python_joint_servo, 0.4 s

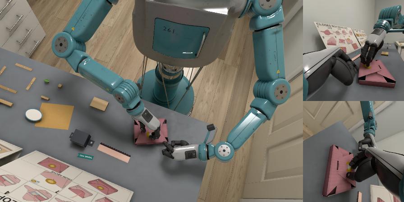R joints 57 35 -72 107 46 -52 -4, 478 -45 863, 25 -2 -97, 34 94 7, 21, tips 15 29 124, 24 66 126, 6 64 125. L joints 57 28 -68 65 135 -47 -48, 510 30 868, -33 -66 -68, -64 68 -35, 0, tips 21 -44 80, 18 -47 124, 6 -43 75. Torso joints 310. Base. Camera 718 -29 1733, -40 -3 -92, -19 98 5
right.servo_j([0.999, 0.606, -1.248, 1.875, 0.811, -0.903, -0.074])
right.gripper.move(0.021)
right.move_thumb(0.015, 0.029, 0.124)
right.move_index(0.024, 0.066, 0.126)
right.move_middle(0.006, 0.064, 0.125)
left.servo_j([0.991, 0.495, -1.192, 1.130, 2.350, -0.822, -0.839])
left.gripper.move(0.000)
left.move_thumb(0.021, -0.044, 0.080)
left.move_index(0.018, -0.047, 0.124)
left.move_middle(0.006, -0.043, 0.075)
torso.move(0.310)
base.move(0.000, 0.000, 0.000)

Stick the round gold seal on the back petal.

right.servo_j([0.935, 0.630, -1.248, 1.952, 0.609, -0.870, -0.028])
right.move_thumb(0.015, 0.028, 0.125)
right.move_index(0.024, 0.065, 0.126)
left.servo_j([0.999, 0.454, -1.191, 1.086, 2.346, -0.840, -0.850])
left.move_thumb(0.022, -0.044, 0.080)
left.move_index(0.018, -0.048, 0.125)
left.move_middle(0.006, -0.044, 0.075)
